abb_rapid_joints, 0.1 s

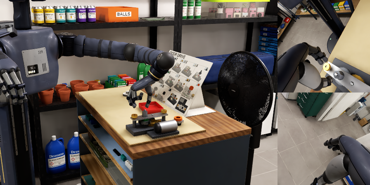R joints 2 113 14 122 95 -62 40, 455 -353 306, 0 0 -100, 100 0 0, 96, tips 15 -12 123, 21 106 124, 4 106 125, -13 107 122, -28 104 102. L joints 82 33 -79 67 115 -110 -113, 529 206 136, 1 0 -100, 89 46 1, 38, tips 15 -20 124, 24 -73 125, 7 -73 125, -10 -41 66, -21 -39 60. Torso joints 671. Base. Camera 1283 -882 590, -55 78 -29, 82 58 0
T_ROB_R: MoveAbsJ [2.4,112.7,14.1,121.5,95.2,-61.5,39.7], vmax, fine, tool0;
T_ROB_R: g_MoveTo 96.0;
T_ROB_R: Set_thumb [14.9,-12.0,123.1];
T_ROB_R: Set_index [21.1,105.6,124.2];
T_ROB_R: Set_middle [3.9,106.3,125.3];
T_ROB_R: Set_ring [-12.5,106.7,121.6];
T_ROB_R: Set_little [-28.2,104.3,102.2];
T_ROB_L: MoveAbsJ [82.2,33.5,-79.0,66.9,114.7,-110.0,-113.1], vmax, fine, tool0;
T_ROB_L: g_MoveTo 37.8;
T_ROB_L: Set_thumb [14.8,-20.1,124.4];
T_ROB_L: Set_index [23.9,-73.0,125.4];
T_ROB_L: Set_middle [6.6,-73.0,125.2];
T_ROB_L: Set_ring [-9.8,-40.5,65.6];
T_ROB_L: Set_little [-21.4,-38.8,59.6];
Set_torso [671.3];
Set_base [0.0,0.0,0.0];

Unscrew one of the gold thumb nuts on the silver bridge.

T_ROB_R: MoveAbsJ [2.3,113.3,14.8,121.1,96.1,-61.7,39.5], vmax, fine, tool0;
T_ROB_L: MoveAbsJ [88.5,29.5,-91.6,68.1,119.4,-110.2,-124.8], vmax, fine, tool0;
T_ROB_L: g_MoveTo 38.1;
T_ROB_L: Set_thumb [15.0,-19.5,124.4];
T_ROB_L: Set_index [23.9,-73.1,125.4];
T_ROB_L: Set_ring [-9.8,-40.4,64.9];
T_ROB_L: Set_little [-20.8,-38.9,59.1];
Set_torso [666.3];
